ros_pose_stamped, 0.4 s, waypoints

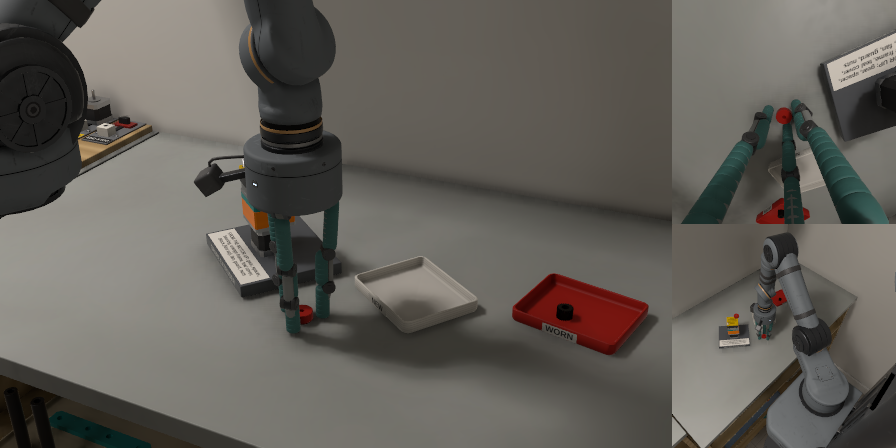R 474 -164 17, -1 0 -100, 36 93 0, 34. Base. Camera -217 -584 535, 78 42 -46, 46 -89 -3
pose: {position: {x: 0.4738, y: -0.1641, z: 0.0168}, orientation: {x: -0.181, y: -0.984, z: 0.001, w: 0.005}}
gripper: {position: 0.0336}
base: {forward: 0.0000, left: 0.0000, turn_left: 0.000}

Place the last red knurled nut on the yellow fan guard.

pose: {position: {x: 0.4741, y: -0.1640, z: 0.0161}, orientation: {x: -0.181, y: -0.984, z: 0.001, w: 0.004}}
gripper: {position: 0.0146}
base: {forward: 0.0000, left: 0.0001, turn_left: 0.000}
